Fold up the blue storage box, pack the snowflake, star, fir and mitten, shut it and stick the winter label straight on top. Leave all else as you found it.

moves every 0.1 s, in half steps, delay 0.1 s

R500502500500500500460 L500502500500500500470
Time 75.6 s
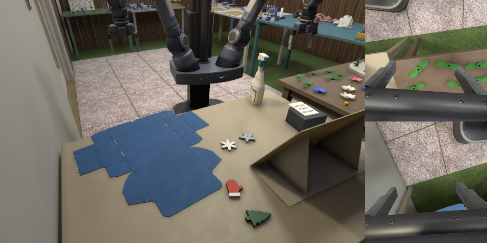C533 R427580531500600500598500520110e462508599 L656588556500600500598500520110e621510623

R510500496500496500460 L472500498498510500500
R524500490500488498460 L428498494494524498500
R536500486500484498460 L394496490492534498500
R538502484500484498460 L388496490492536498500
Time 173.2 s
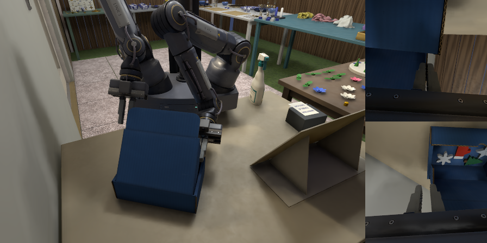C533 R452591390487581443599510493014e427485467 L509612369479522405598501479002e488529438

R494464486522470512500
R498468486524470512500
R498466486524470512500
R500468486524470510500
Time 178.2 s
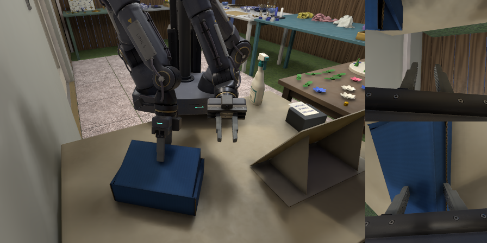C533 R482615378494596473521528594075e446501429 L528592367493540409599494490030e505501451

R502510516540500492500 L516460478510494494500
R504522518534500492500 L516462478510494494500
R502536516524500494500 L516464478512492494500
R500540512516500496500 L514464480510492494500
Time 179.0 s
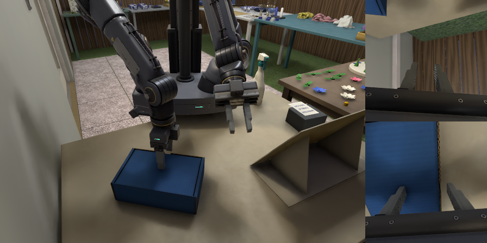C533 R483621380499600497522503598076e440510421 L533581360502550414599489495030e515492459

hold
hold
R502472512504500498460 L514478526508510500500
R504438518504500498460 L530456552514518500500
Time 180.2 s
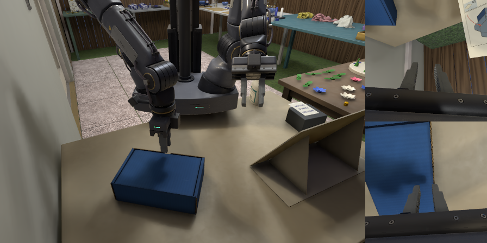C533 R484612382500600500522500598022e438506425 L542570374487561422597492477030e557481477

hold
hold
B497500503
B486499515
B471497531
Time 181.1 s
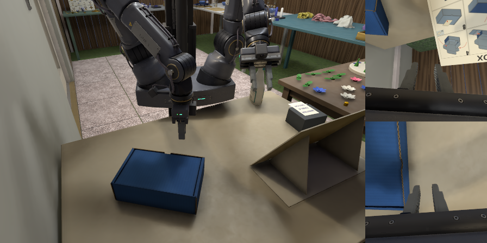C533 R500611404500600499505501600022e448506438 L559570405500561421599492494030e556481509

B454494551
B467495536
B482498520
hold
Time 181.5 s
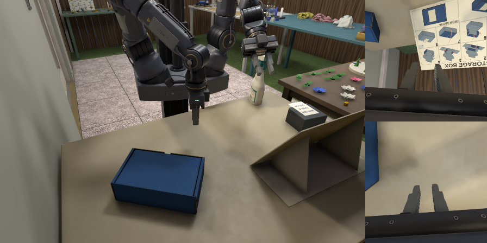C533 R509611419500600499494501600022e453506447 L567570427509561421600492505030e553481530

hold
hold
hold
R460496478500506496500 L542512510498508486500
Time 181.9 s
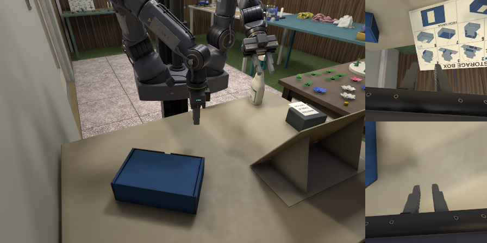C533 R509612419500600499494501600022e453506447 L567570426509561421600492505030e553481529

R420492454500512494500 L586524520498516472500
R398490440500516492500 L604530528496520466500
R400490442500516492500 L602528532496520466500
R400492442500516492500 L596528536496520468500
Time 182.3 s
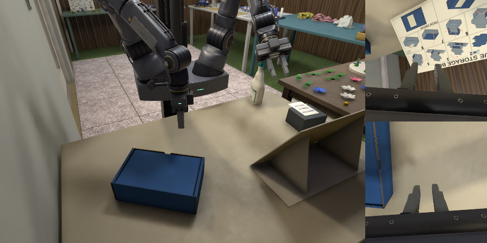C533 R491610408505600499504500600022e439505449 L586575431512557418595470493030e563483527

R400492442498514492500 L596528542496520466500
R402490442498514492500 L588528548498520466500e510508454
R400490442500516494500 L584528556498520466500e512512444
R400490442500516494500 L578528562498520466500
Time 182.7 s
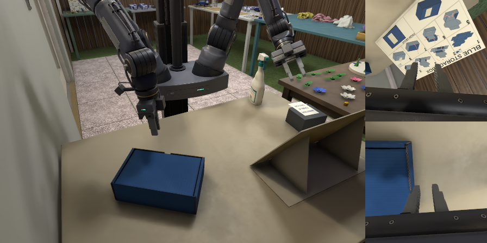C533 R469607396511599498515501599022e426506451 L605581440512552415583448480030e567485519

R410492448500514494500 L570530564496518468500
R440494466498510494500 L560534570496520466500
L550540572496520466500
R498500500500500500500 L538546576496520466500
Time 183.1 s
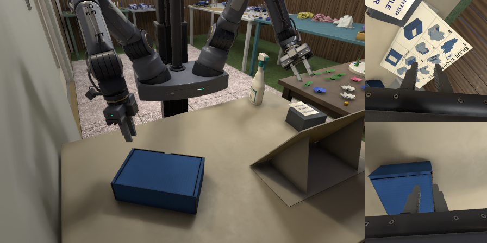C533 R457606389514599496522500597022e420508452 L618588454511546412564429471030e576491506

L524554574496520466500
L510562568496520466500
L502570562496520466500
L494576550496520466500e584598460
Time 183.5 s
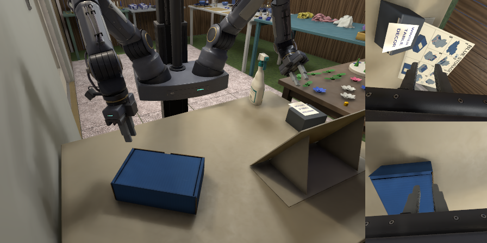C533 R457606389514599497522500598022e421508451 L622600468509541409541416466030e592506496

L490582538496520466500e580608464
L488588524498520466500e570612470
L490584516498520468500e558604478
L492556508498514478500
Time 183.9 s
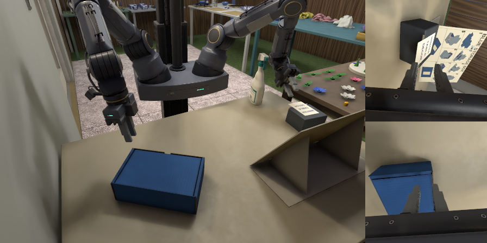C533 R457606389514599497522500598022e421508451 L620617474505537407515408464030e607529490

hold
hold
hold
hold
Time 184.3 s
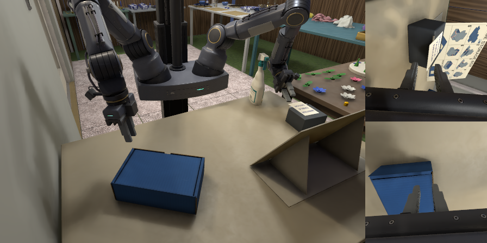C533 R457606389514599497522500598022e421508451 L619620474504536407510407464030e609532489

hold
R502500500 L500502500
hold
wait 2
L508504476
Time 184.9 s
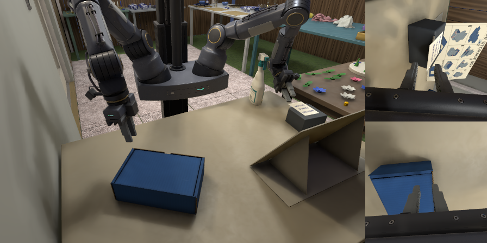C533 R457606388514599497522500598022e421508451 L619620474504536407510407464030e609532489

L516508454
L516504450
L510500464
L506498480
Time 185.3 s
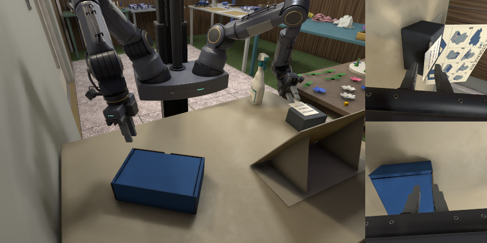C533 R457606388514599497522500598022e421508451 L622621465504536407510407464030e606530486

hold
hold
L500500502500500500492
hold
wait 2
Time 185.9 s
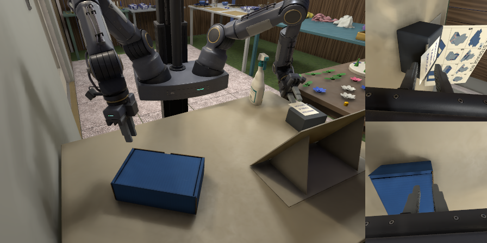C533 R457606388514599497522500598022e421508451 L623620464504537407510407464028e605530486

hold
L498502502500500500492
hold
L500500502500500500494
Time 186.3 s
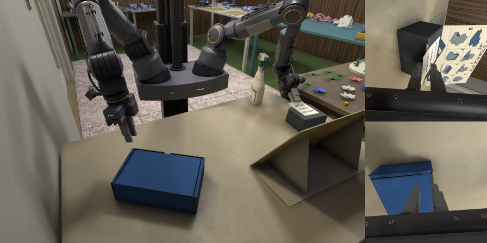C533 R457606388514599497522500598022e421508451 L622621464504537407510407464014e605530486

L500500502
L500500502500500500497
hold
L500504502500500500497
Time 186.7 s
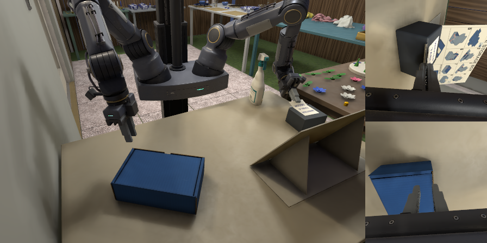C533 R457606388514599497522500598022e421508451 L623620464504536407510407465001e605530486

hold
hold
L498504502
L500486500
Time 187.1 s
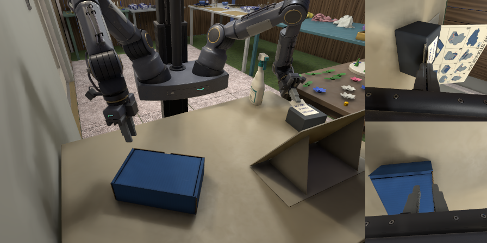C533 R457606389514599497522500598022e421508451 L623620464504535406510407466000e606530486

L500466498
L502452496
L500448496e468448508
L498450502
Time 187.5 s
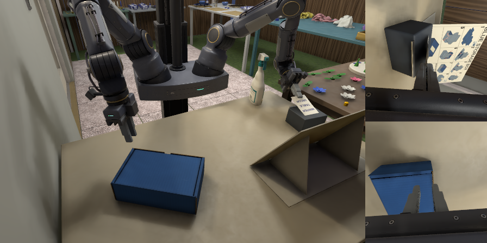C533 R457606389514599497522500598022e421508451 L623611463504536407510407464000e601521488

L498450506
L498450512
L496454512
L496472510
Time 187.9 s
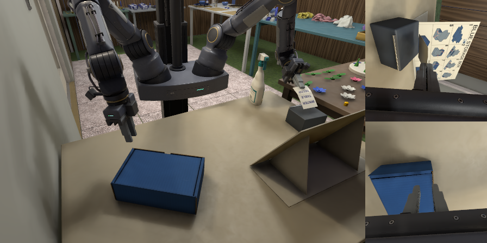C533 R457606388514599497522500598022e421508451 L622601465504536407510407464000e595511493

L498490504
hold
hold
L488482458500506500500
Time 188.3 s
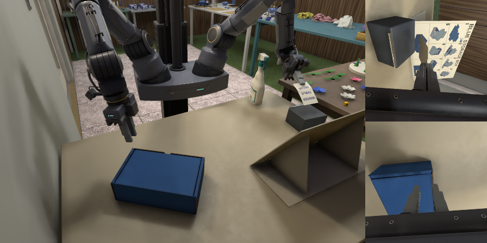C533 R457606388514599497522500598022e421508451 L622600465504536407510407464000e594509494

L476464416500514500500e444462490
L462454394500518500500e434458490
L456462400500516500500e440466492
L446468406500516500500e448472494
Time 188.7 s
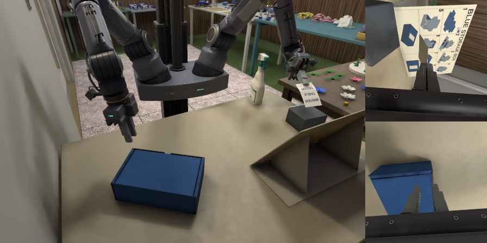C533 R457606388514599497522500598022e421508451 L615592446494536407507407463000e583502492

L436472408500516500500e450478494
L426478412500516500500e452482492
L420486418500514500500e454486488
L414490424500514500500e456490486
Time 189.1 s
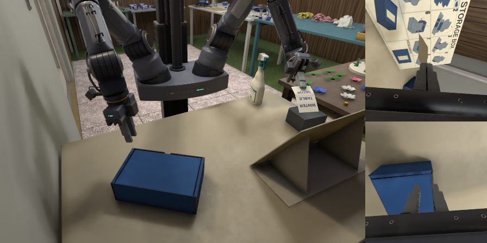C533 R457606388514599497522500598022e421508451 L600587427483537409502407462000e572498491

L408494430498512500500e456494484
L406498436498512500500e458498482
L402502438500512500500e456500480
L400506442500512500500e454502478
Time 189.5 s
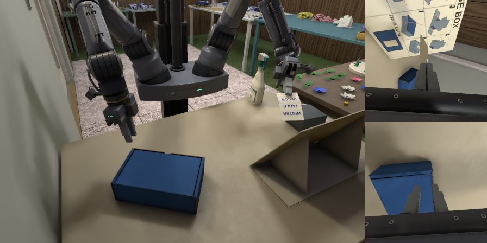C533 R457606388514599497522500598022e421508451 L580586413475536410499407463000e563497487

L398510446500510500500e454506476
L396512448500510500500e450508476
L396512450500508500500e448510476
L396512452500508500500e446512476
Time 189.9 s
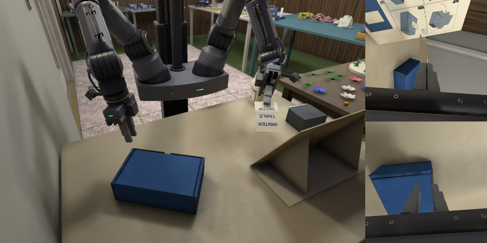C533 R457606388514599497522500598022e421508451 L558589402468537412496407463000e553499482

L394514456500508500500e446514476
L392516456500508500500e442518476
L396516458500506500500e442520478
L394516458498506500500e440522478
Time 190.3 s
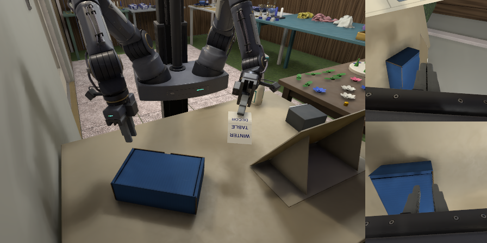C533 R457606388514599497522500598022e421508451 L535592392464537414494407463000e540502477

L396516458498506500500e440526480
L392518458500506500500e436528482
L392518458
L396518460500502500500
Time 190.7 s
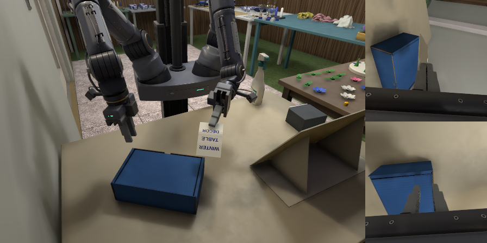C533 R457606388514599497522500598022e421508451 L513595383461537416493407463000e527508474

L392518458500504500500
L394516458
L398518458
L412526468
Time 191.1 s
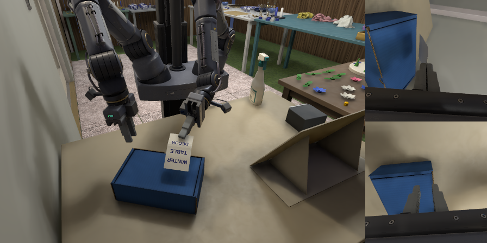C533 R457606388514599497522500598022e421508451 L491599374459537416492407463000e515516472

L428538478
L460548500
R506500498 L490556518
R528502470 L506560524
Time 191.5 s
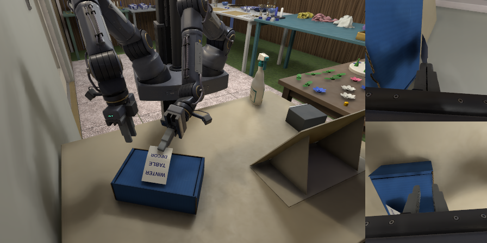C533 R457606388514599497522500598022e421508451 L481609373459537416492407463000e507525470

R554506440 L508558522
R568508424 L506538514
R570506422 L502514506
R568504424
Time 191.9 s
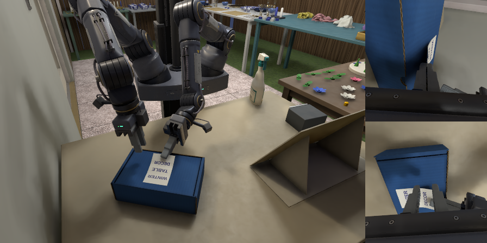C533 R469607373514599497522499598022e430517440 L482617376459537416492407463000e504530468

R564510428
R546538450
R524566472 L500500502500502500512
R508566490
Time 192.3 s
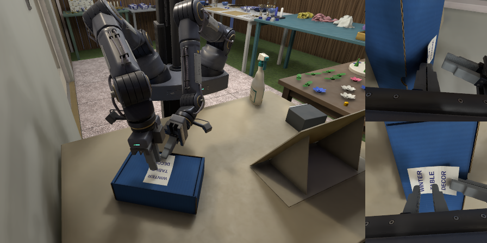C533 R479615362514599498522499598022e440530431 L482617376459537417492407463000e505530468

R502548498
R500524502
R500516502
hold
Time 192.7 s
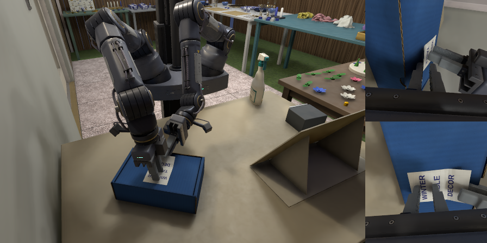C533 R479619362514599497522500598022e441533430 L482617376459537417492407463012e505530468

hold
hold
hold
L512492534
R500512502 L526480564
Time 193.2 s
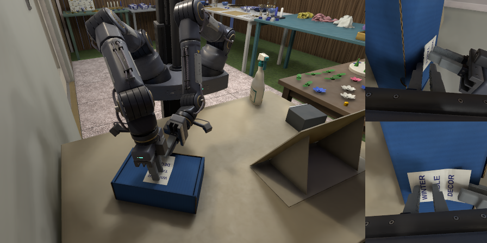C533 R479619362514599497522500598022e441533430 L482617377459537417492407463012e505529469

R500498502 L546460554
R500482508 L560446522498500500538
R506472532 L576442502
R512474558 L578446498e558456506
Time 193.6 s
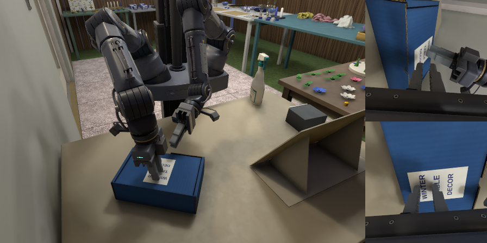C533 R479617363514599497522500598022e440529431 L493608385459536416492407464012e512517472

R512500562 L582450494e562460504
R508524546 L574456492e558466504
R506534528 L552472494e540478504
R502532514 L520490500
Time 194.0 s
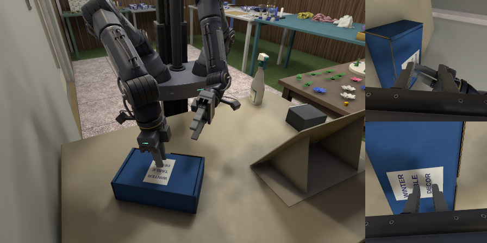C533 R482619373514599497522500598022e438524434 L509598383459536416492407464050e523511473

R500518504
R498508504
R492478504
R482444508502500500528
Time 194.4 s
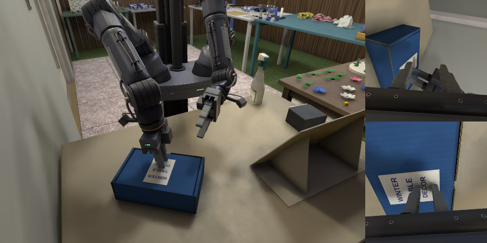C533 R482620374514599496522500598022e438523435 L509598383459536416492407464050e523511473

R462426510
R442436516
R430444520
R428446522
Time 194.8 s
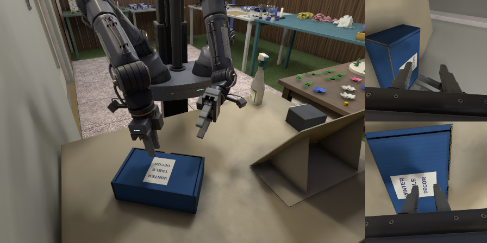C533 R473606376514599497522500598041e430514442 L509598383459536416492407464050e523510473

R426444520
R430450520
R456468512
R486490506
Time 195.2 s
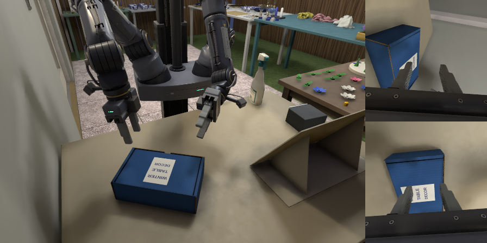C533 R458596381514599497522500598050e423508450 L509598383459536416492407464050e523510473

hold
R500500502
hold
hold
